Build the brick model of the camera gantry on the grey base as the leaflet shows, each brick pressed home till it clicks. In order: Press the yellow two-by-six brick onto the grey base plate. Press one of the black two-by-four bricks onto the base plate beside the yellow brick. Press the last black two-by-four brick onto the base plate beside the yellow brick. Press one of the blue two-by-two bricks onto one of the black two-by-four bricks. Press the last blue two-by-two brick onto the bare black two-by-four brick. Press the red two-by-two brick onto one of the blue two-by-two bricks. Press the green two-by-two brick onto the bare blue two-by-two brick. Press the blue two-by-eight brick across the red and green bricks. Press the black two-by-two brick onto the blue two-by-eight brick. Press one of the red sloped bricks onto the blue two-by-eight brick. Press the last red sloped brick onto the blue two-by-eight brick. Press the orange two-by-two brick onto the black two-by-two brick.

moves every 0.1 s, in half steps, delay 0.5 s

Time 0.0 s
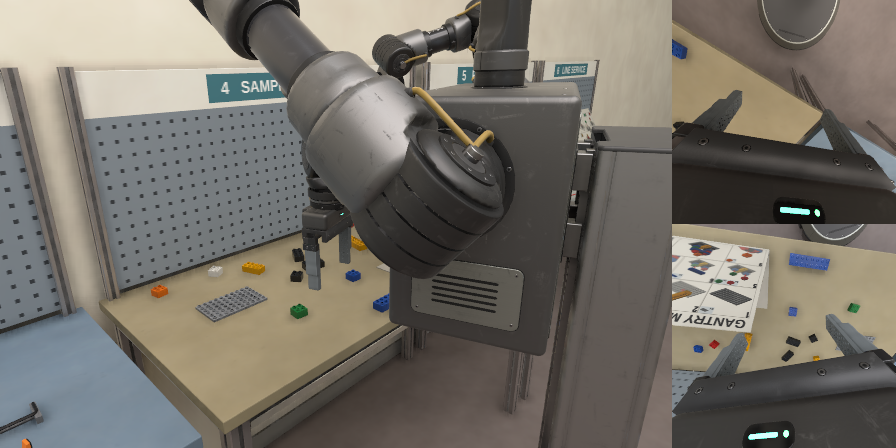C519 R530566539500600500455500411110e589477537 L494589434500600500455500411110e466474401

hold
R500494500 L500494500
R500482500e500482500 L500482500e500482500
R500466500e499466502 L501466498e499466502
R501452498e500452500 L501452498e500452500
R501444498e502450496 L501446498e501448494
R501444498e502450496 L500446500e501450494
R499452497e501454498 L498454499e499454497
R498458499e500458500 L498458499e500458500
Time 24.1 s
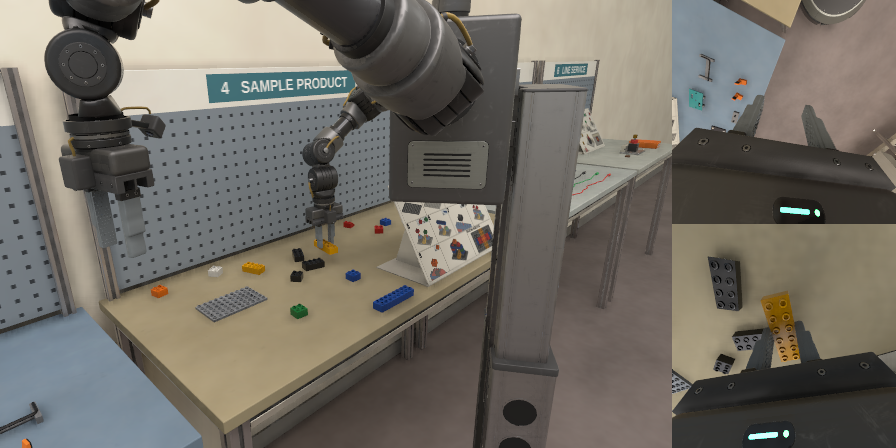C519 R486633579500600500583500556031e522524610 L429553381500600500582500443053e468467336

R416496404499492502500
R413494404500492500500
R415494405502494501500
R415496405502494501500
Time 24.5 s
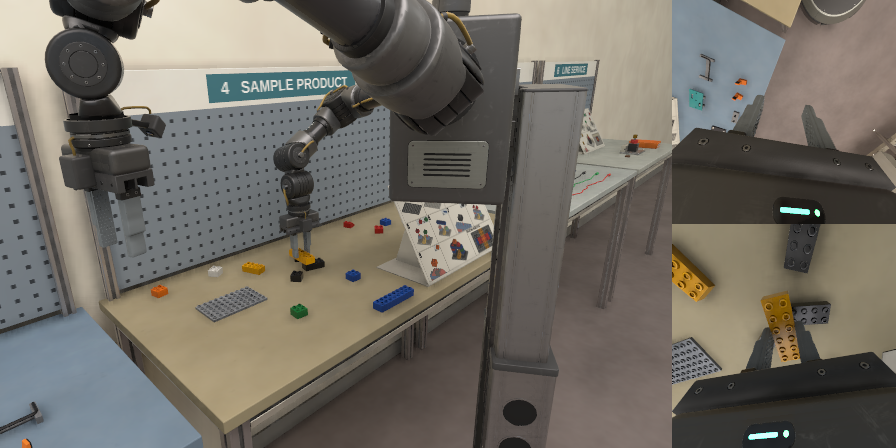C519 R468632559500600500580500560031e501527596 L429553381500600500582500443053e468467336

R417496405499492502500
R426500414
R439508430502496501500
R457520452
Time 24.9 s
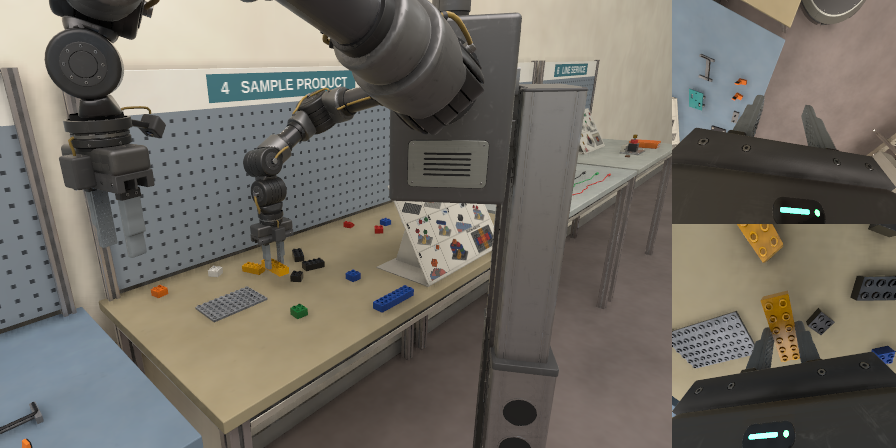C519 R450631539501600500577500564031e484529577 L430553381500600500582500443053e468467336

R474528471
R489528488
R497524497
R499518502
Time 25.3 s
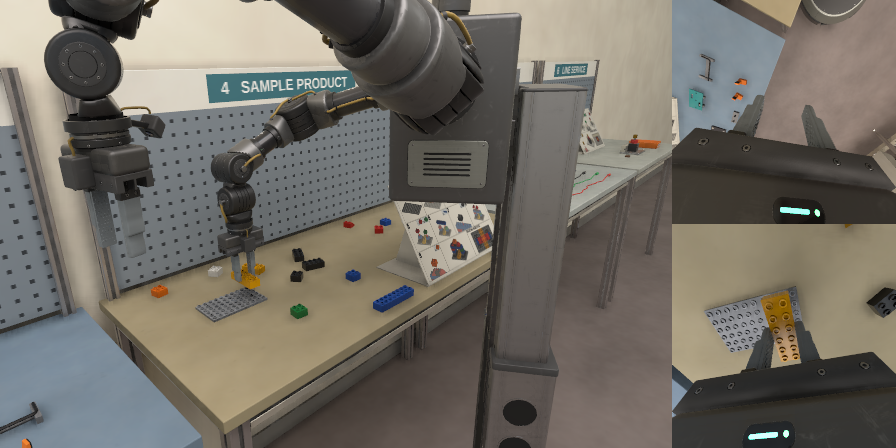C519 R433631519500600499574500568031e473531554 L429553381500600500582500443053e468467336

R502512501
R500504500 L500500500
hold
hold
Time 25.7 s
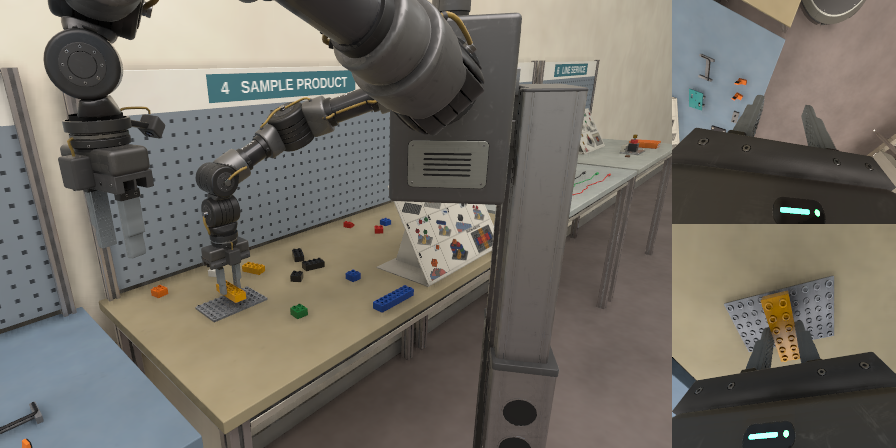C519 R427635512500600500573500568031e470534540 L429553380500600500582500443053e468467336

hold
hold
hold
hold
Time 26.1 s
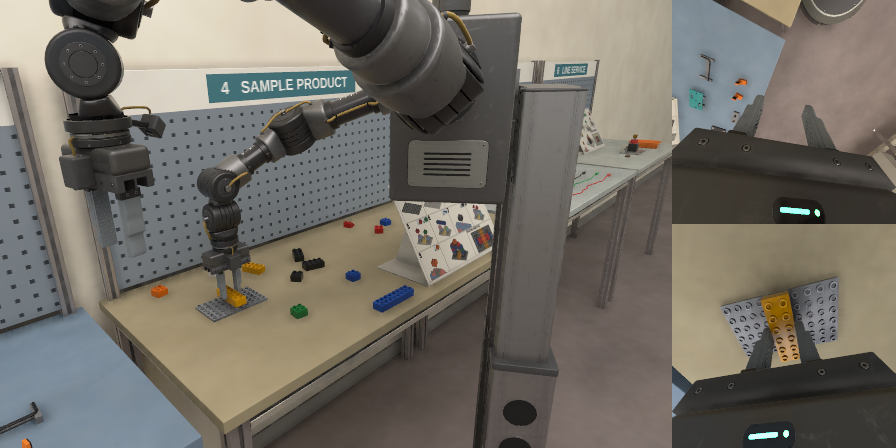C519 R427638512500600500573500568031e471536539 L429553381500600500582500443053e468467336

hold
hold
R502500501
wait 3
R503502500
R503504500500498500500
R501506498
hold
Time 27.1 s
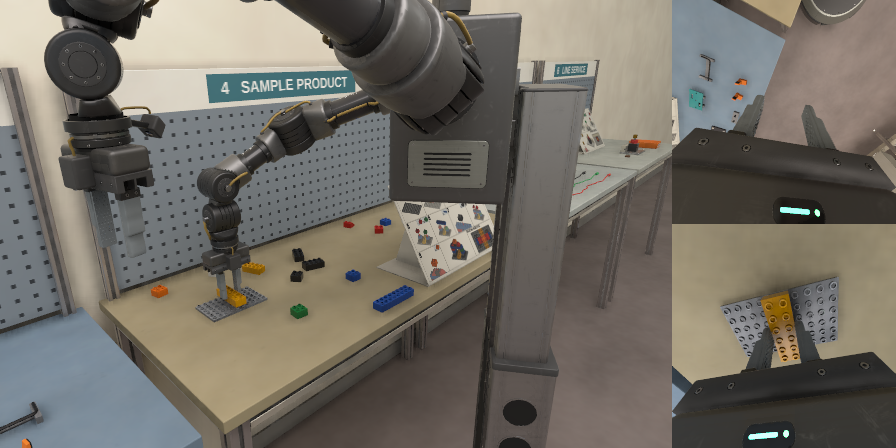C519 R427638512500600500573500568031e471536539 L429553381500600500582500443053e468467336

R500504500
R500504500
R502506501
R500512500500500500500
R502526501
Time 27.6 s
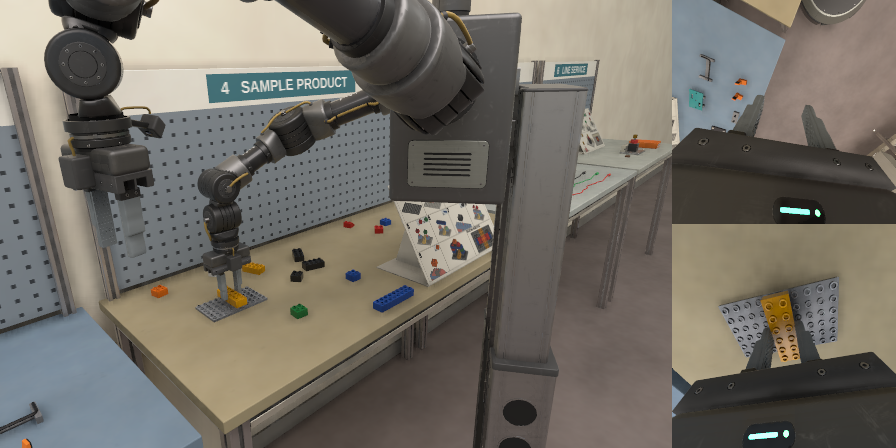C519 R427639512500600500572500569031e471537539 L429553381500600500582500443053e468467336

R502540501
R502542501
R503536500
R503520500
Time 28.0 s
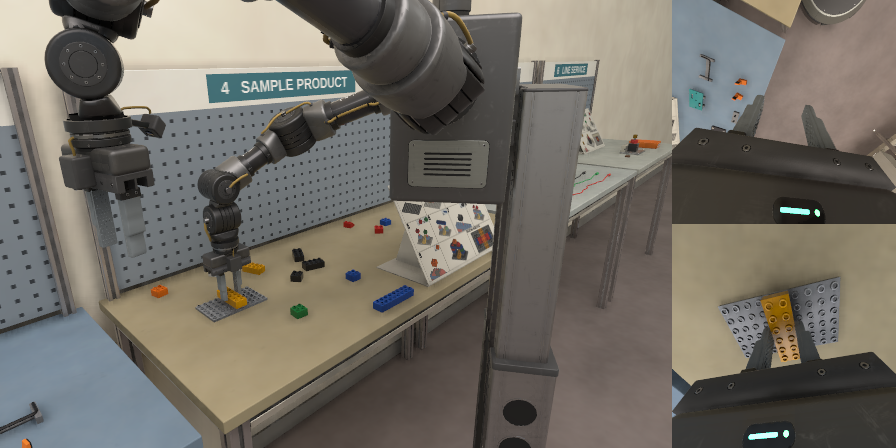C519 R427639512500600500572500569031e471537539 L430553381500600500582500443053e468467336

R502500501
R503492500
R503488500
hold
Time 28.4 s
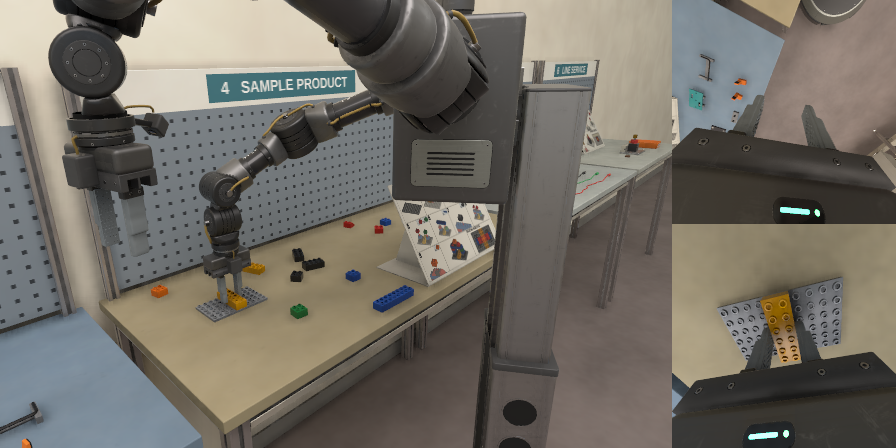C519 R427641512499600500572500569032e471539537 L431552380499600500582501443053e468467336

hold
hold
R499500502
hold
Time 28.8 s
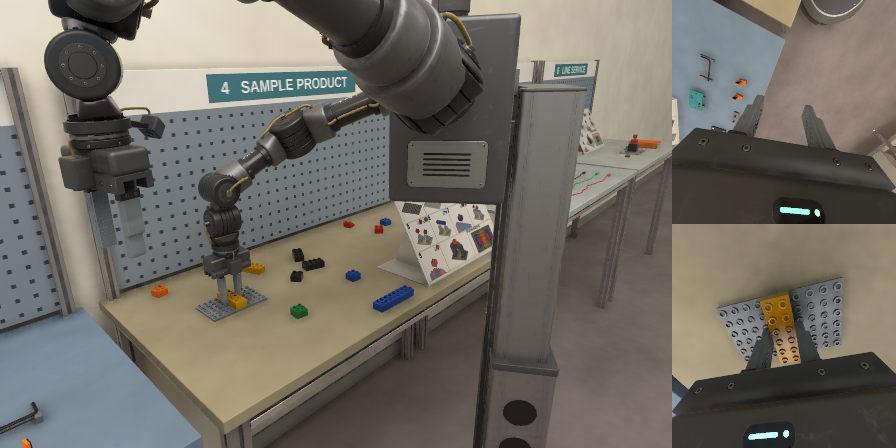C519 R427641512500600500572500569031e471538538 L429553381500600500582500443053e468467336

hold
hold
R501502498
R500508500500500500523
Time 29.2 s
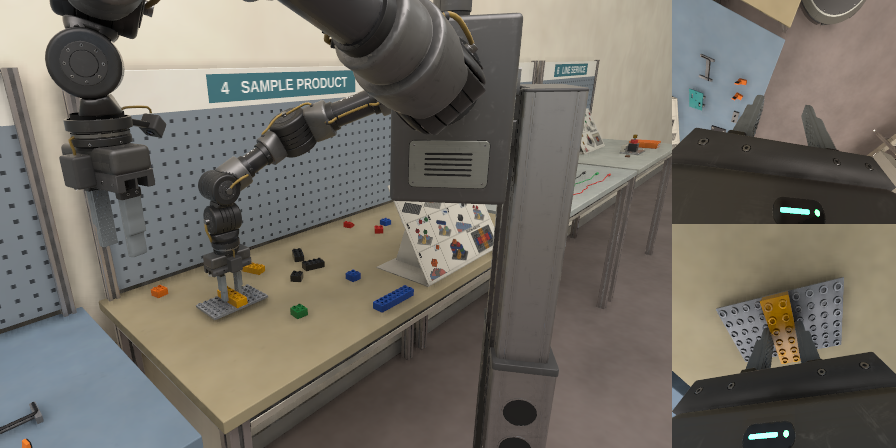C519 R427640512500600500572500569031e471538539 L430552381499600500582501443053e468467336

R500506500
hold
hold
R502498501
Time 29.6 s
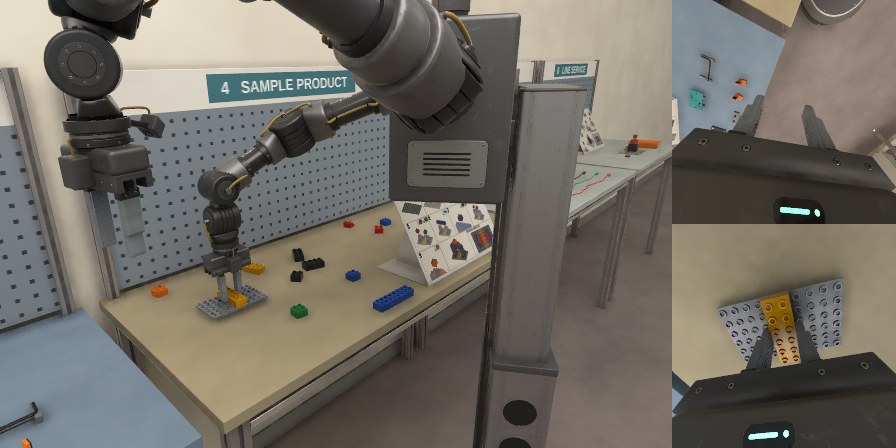C519 R427640512500600500572500569031e471538539 L429553381500600500582500443053e468467336

hold
hold
hold
hold
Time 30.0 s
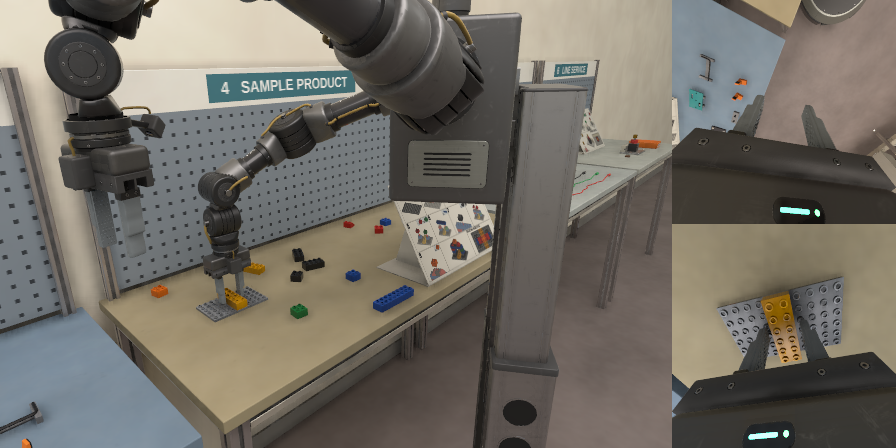C519 R427641512500600500572500569050e471538538 L429553381500600500582500443053e468467336

hold
R500488500
R500474500
R503462505
R513458513500496500500e496464540
R534464535500482500500
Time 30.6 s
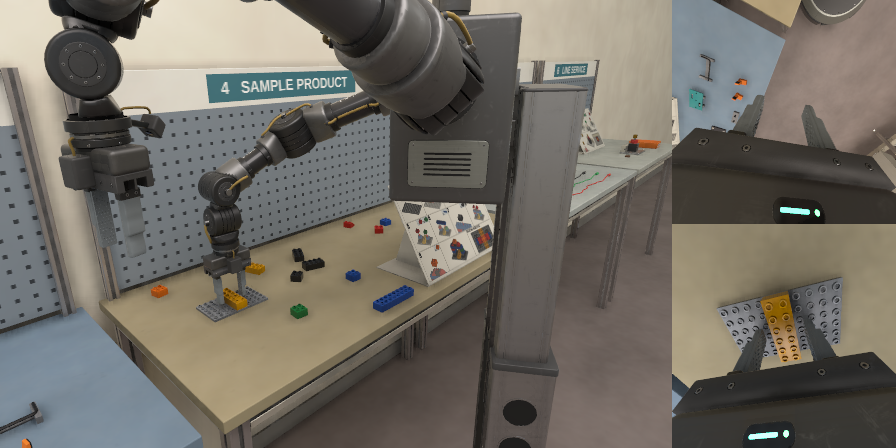C519 R427640512500600500572500569054e471538538 L429553381500600500582500443053e468467336

R553474558500464500500
R572486579498448499500
R582490590498440499500
R590494596498436499500
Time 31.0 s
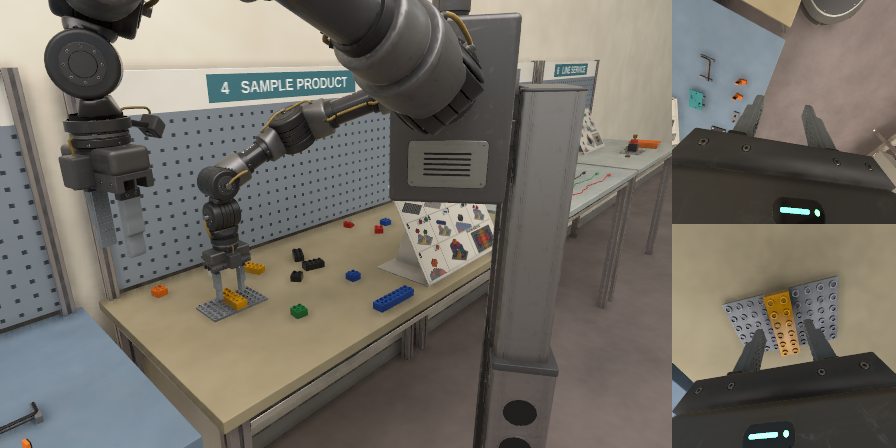C519 R427636512500600500572500569054e471535541 L429553381500600500582500443053e468467336

R590494596500432500500
R588496592500432500500e554468590
R588496592501434498500
R588496592500436497500e575482589
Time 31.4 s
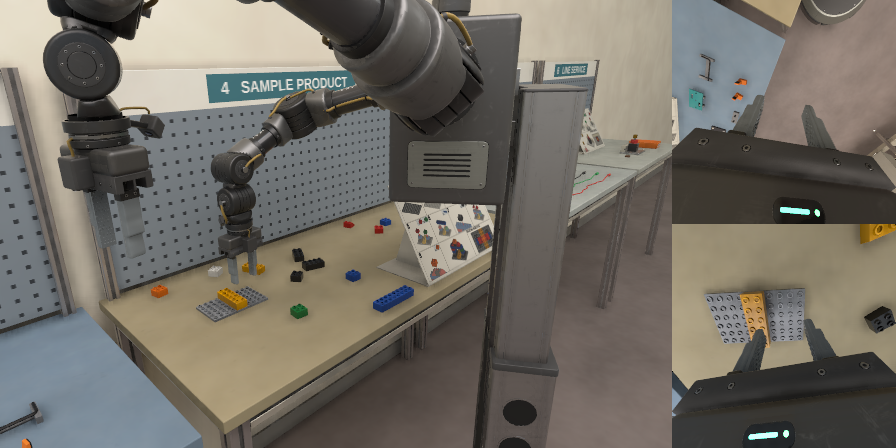C519 R437630522500600500555500584054e474528559 L429553381500600500582500443053e468467336

R587498593498436499500e588494589
R579504584498444499500e583496575
R566512571500454500500e576512556
R543516545500472500500e554516536
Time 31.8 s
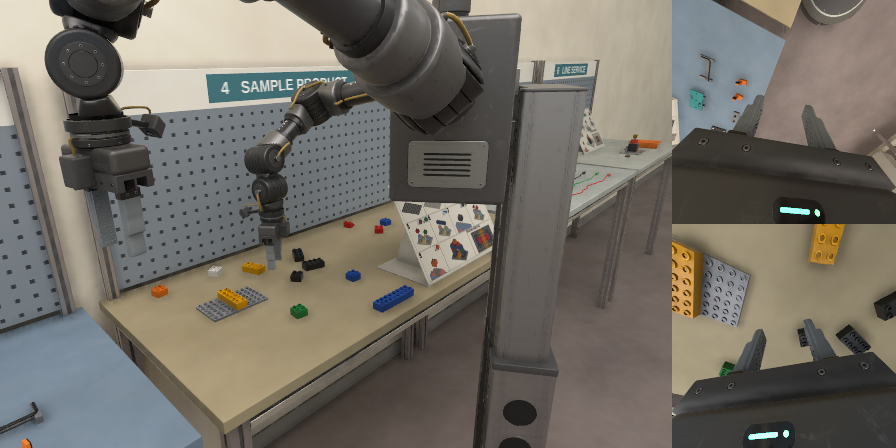C519 R455629542499600500510500600054e484522581 L429553381500600500582500443053e468467336

R522518523e529518515
R503512505500498500500
R500508500
hold
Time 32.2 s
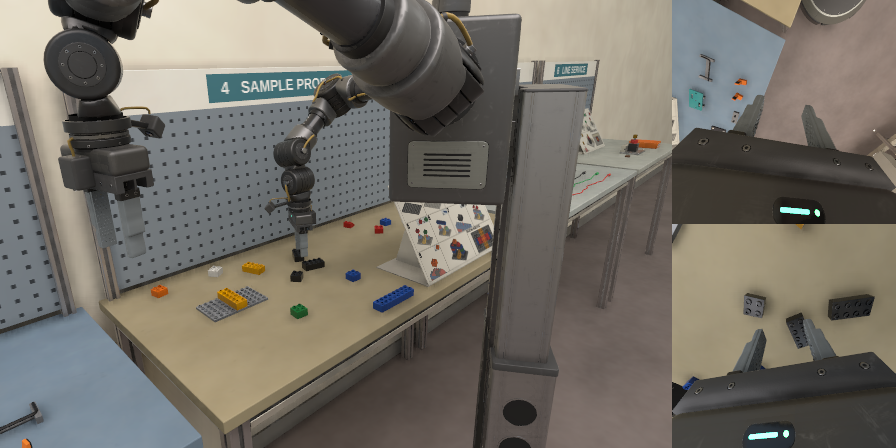C519 R472629561500600500466500594054e501519598 L429553381500600500582500443053e468467336

hold
hold
R500514500
R497530497
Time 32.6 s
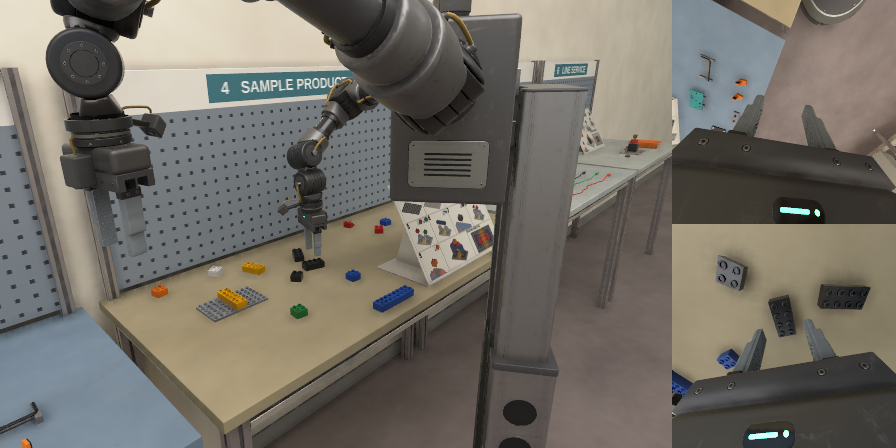C519 R478632567500600499455500589054e508522603 L430553381500600500582500443053e468467336

R498540499
R498540499
R500530500
R500518500500500500460
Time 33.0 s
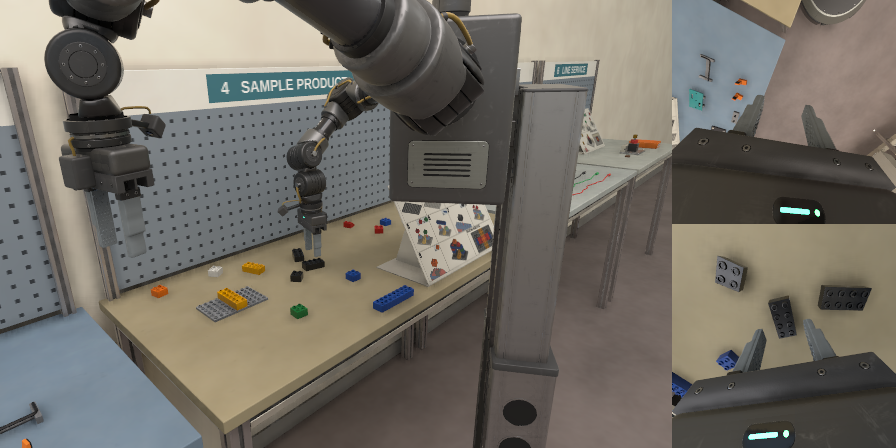C519 R478632567500600500455500589054e508522603 L430553381500600500582500443053e468467336

R503510500500500500460
R500506500500500500460
R500502500502500501460
hold
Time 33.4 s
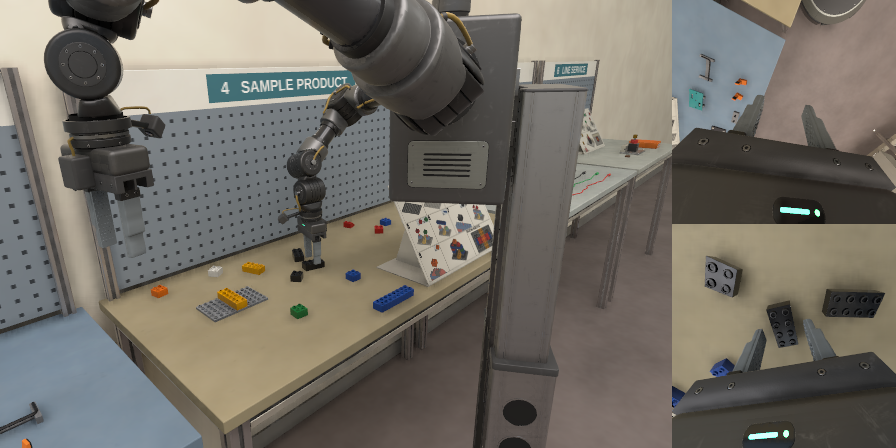C519 R478640567500600500455500589054e507527601 L429553381500600500582500443053e468467336

R500500500500500500500
R500498500
R500488500
R500476500
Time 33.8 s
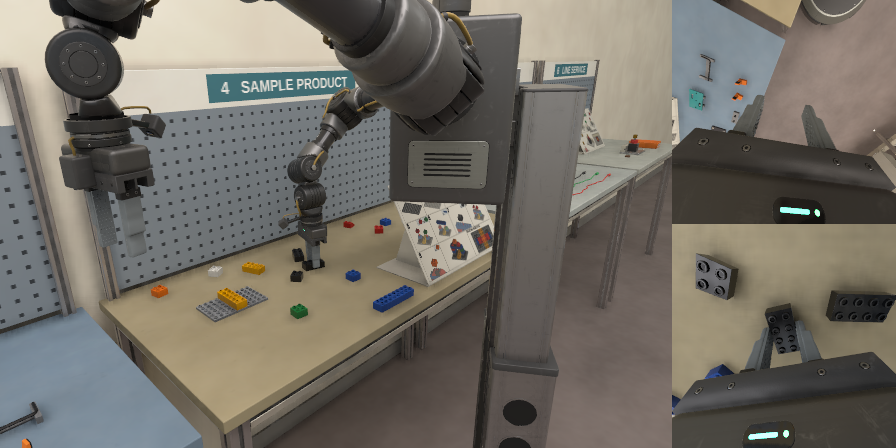C519 R478642567500600500455501589031e507529600 L430553381500600500582500443053e468467336

R500464500
R501460498
R500472500
hold
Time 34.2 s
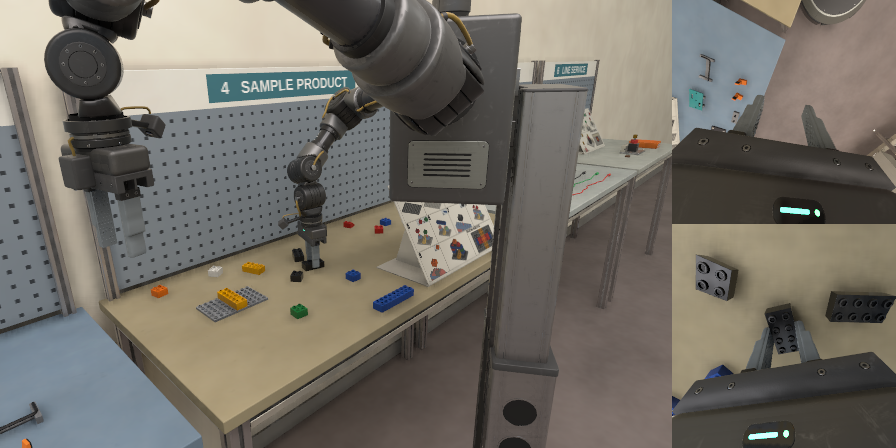C519 R478642567500600500455500589031e507529600 L429553381500600500582500443053e468467336

hold
R500500500
hold
R498498496
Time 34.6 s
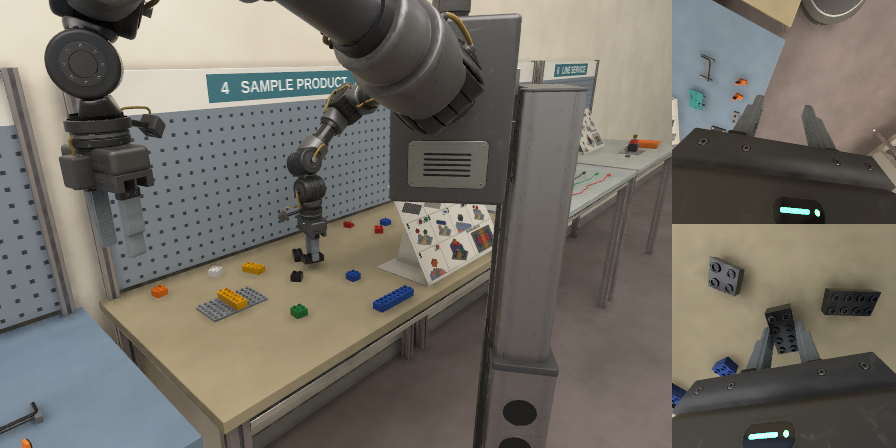C519 R478636567500600500455500589031e508525602 L429553381500600500582500443053e468467336

R492496491500502500500
R477494474500512500500
R457492455500530500500
R439490432500550500500e438506450
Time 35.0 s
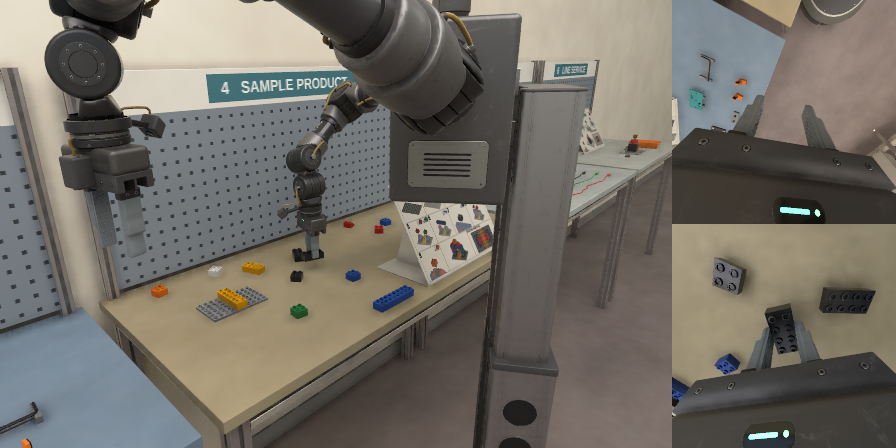C519 R478635567500600500455500589031e508524602 L429553381500600500582500443053e468467336

R425488418500566500500
R417486409500574500500
R416486406500578500500
R419486406502578501500
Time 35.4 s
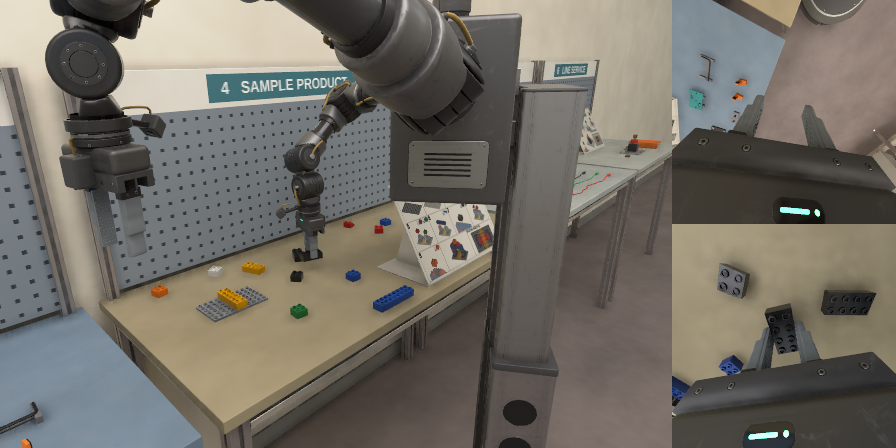C519 R476634565500600500458500591031e506524601 L430553381500600500582500443053e468467336

R419486409502578501500
R421490413500574500500
R431496423500566500500
R445506438500550500500
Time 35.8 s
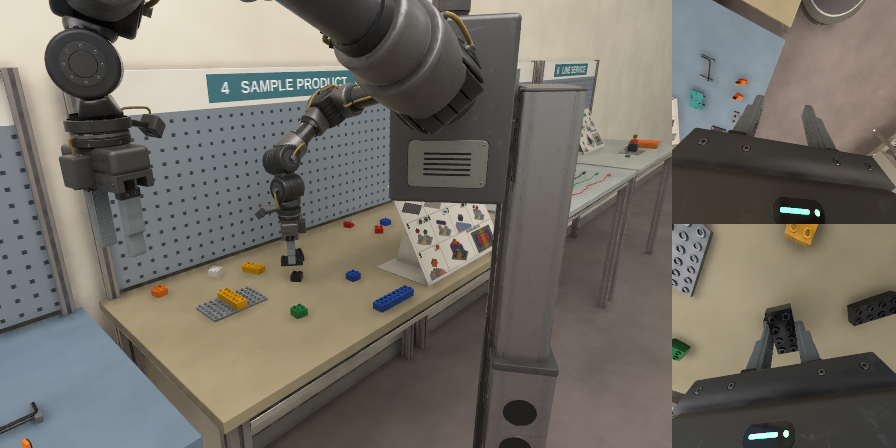C519 R461632549500600500499500600031e492526588 L429553381500600500582500443053e468467336

R463518457502532501500
R480530476502514501500
R492534491
R497530500499500502500
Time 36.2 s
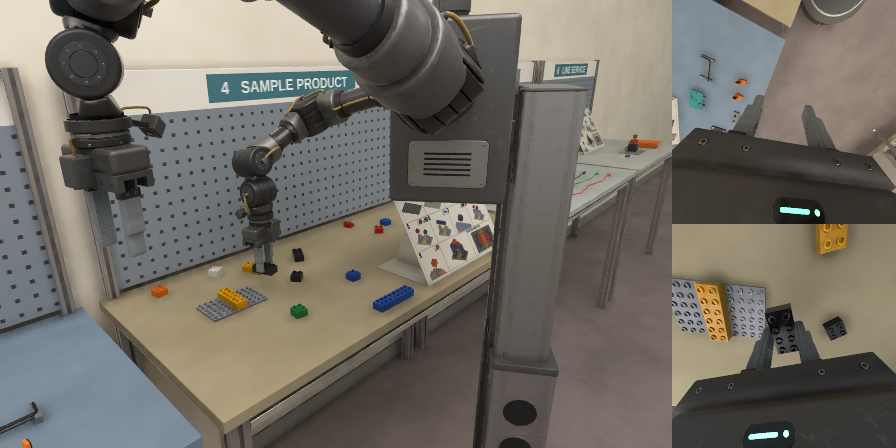C519 R445629530500600500552500586031e480530570 L429553381500600500582500443053e468467336

R500526503
R502518501
R500512500500500500500
hold
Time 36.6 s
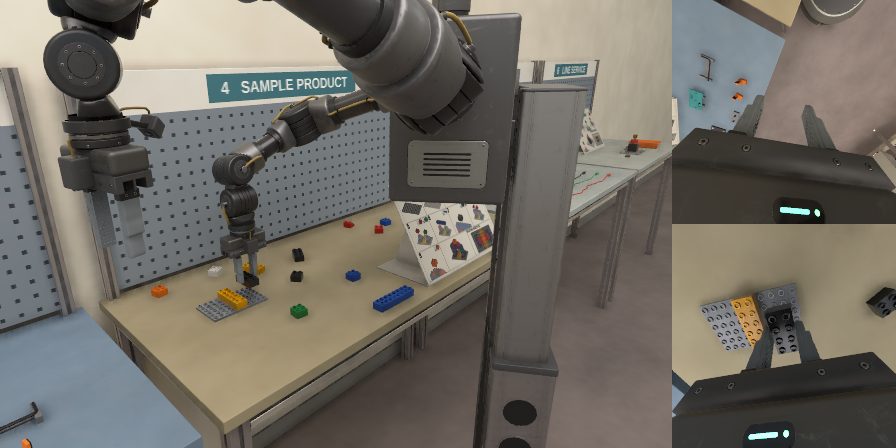C519 R436632520500600500572499570031e475535557 L429553380500600500582500443053e468467336

R501504498
hold
hold
hold
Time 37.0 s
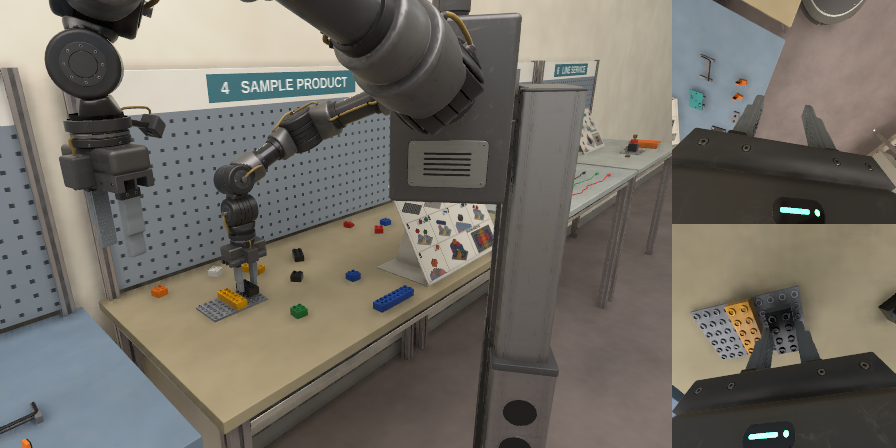C519 R436638520500600500572500569031e476538555 L429553381500600500582500443053e468467336

hold
hold
hold
R500500500
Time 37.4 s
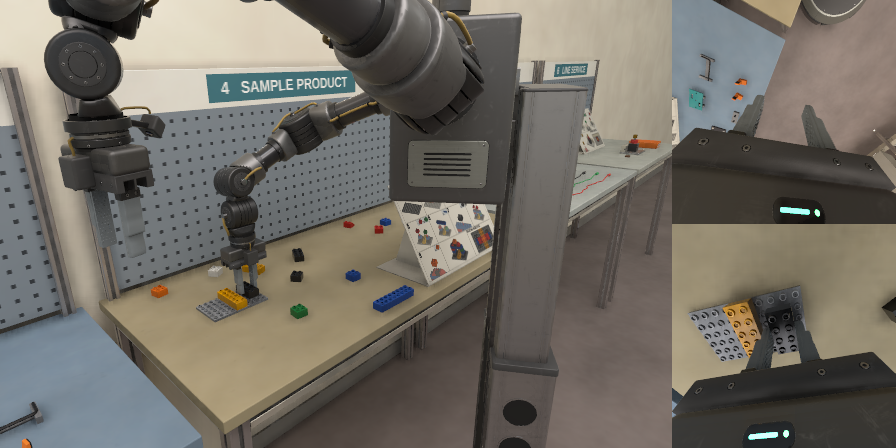C519 R436639520500600500572500569031e476539555 L429553381500600500582500443053e468467336

R500502500500502500500
hold
R501504498
hold
R500504500
R499506502
R502510501
R502520501
R502530501
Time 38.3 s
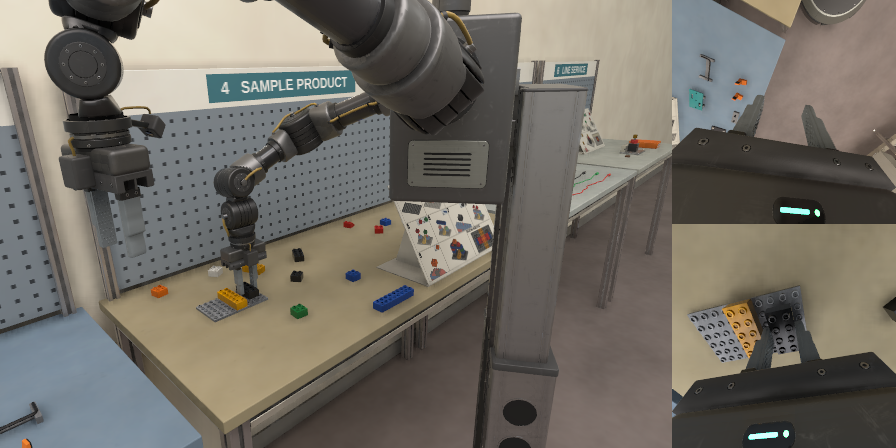C519 R436639520500600500573500569031e476539554 L429553381500600500582500443053e468467336

R502534501
hold
R502518501
R502506501
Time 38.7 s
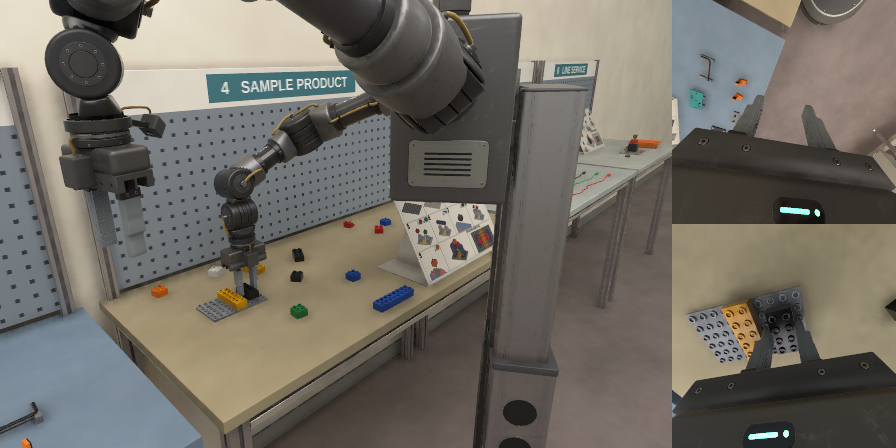C519 R436640520500600500573500569031e476540554 L430553381500600500582500443053e468467336

R502498501
R502494501
hold
hold
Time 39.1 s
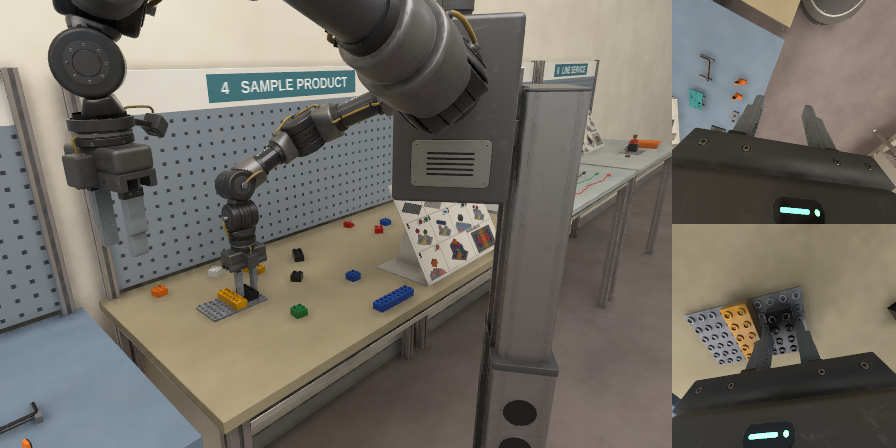C519 R436641520499600500573500569031e476540553 L431552380499600500582501443053e468467336

hold
hold
hold
R500504500
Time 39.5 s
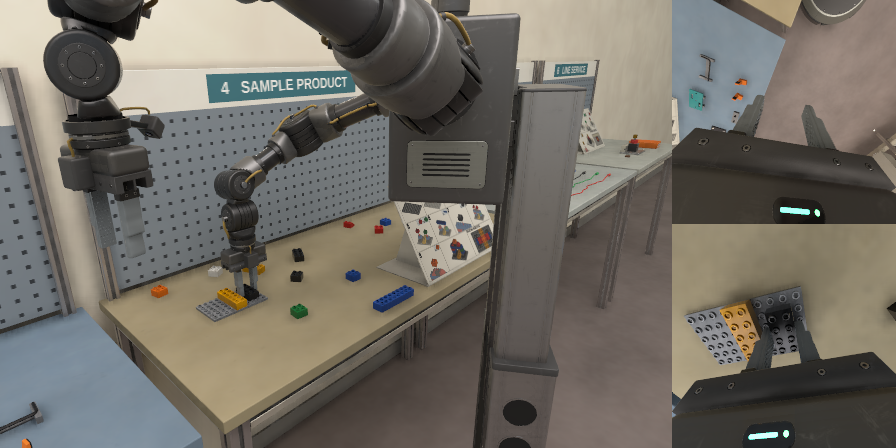C519 R436641520500600500573500569031e476540554 L429553381500600500582500443053e468467336

R500506500500500500514
R501504498500500500509
R500500500
hold
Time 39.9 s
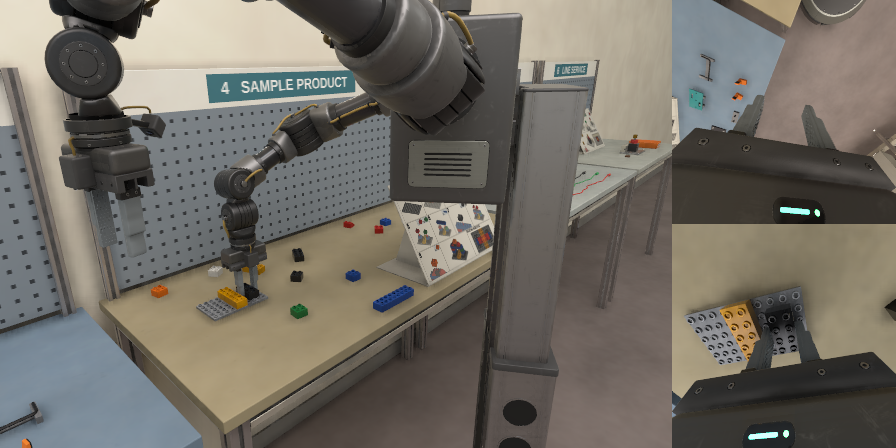C519 R436640520500600500573500569031e476540554 L430553381500600500582500443053e468467336

hold
R502500501
hold
hold
